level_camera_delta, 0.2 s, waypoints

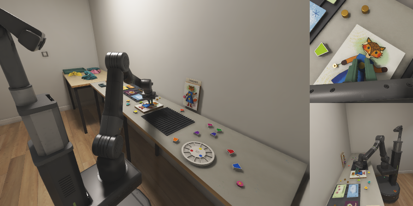R -40 496 1143, 11 88 47, 97 0 -24, 14. Base. Camera 1342, 0 40 91, 100 1 0

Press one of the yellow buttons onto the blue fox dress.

R499502500500500500493
